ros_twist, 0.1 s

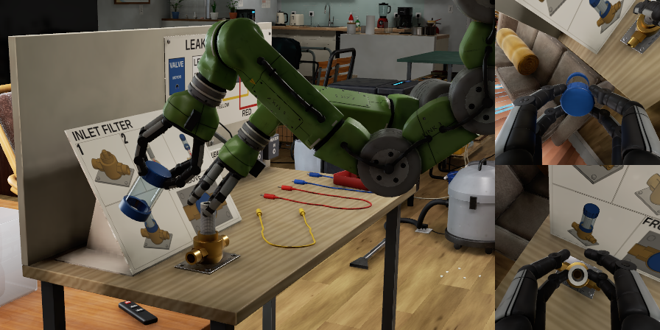R 610 160 123, 54 27 -79, 45 -89 0, 20, tips 18 -18 147, 18 18 147, -18 20 147, -18 -20 147. L 576 353 225, 50 16 -85, -69 -52 -51, 31, tips 18 24 145, 18 -24 146, -18 -23 146, -18 23 145. Base. Camera -163 1387 511, 47 -86 -21, -88 -48 0

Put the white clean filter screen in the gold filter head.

right_twist: {linear: {x: 0.001, y: -0.004, z: -0.014}, angular: {x: 0.00, y: 0.00, z: 0.00}}
right_gripper: {position: 0.020}
right_thumb: {thumb_x: 0.000, thumb_y: 0.000, thumb_z: 0.000}
right_index: {index_x: 0.000, index_y: 0.000, index_z: 0.000}
right_middle: {middle_x: 0.000, middle_y: 0.000, middle_z: 0.000}
right_ring: {ring_x: 0.000, ring_y: 0.000, ring_z: 0.000}
left_twist: {linear: {x: 0.000, y: 0.000, z: 0.000}, angular: {x: 0.00, y: 0.00, z: 0.00}}
left_gripper: {position: 0.017}
left_thumb: {thumb_x: 0.000, thumb_y: 0.000, thumb_z: 0.000}
left_index: {index_x: 0.000, index_y: 0.000, index_z: 0.000}
left_middle: {middle_x: 0.000, middle_y: 0.000, middle_z: 0.000}
left_ring: {ring_x: 0.000, ring_y: 0.000, ring_z: 0.000}
cmd_vel: {linear: {x: 0.000, y: 0.000}, angular: {z: 0.00}}
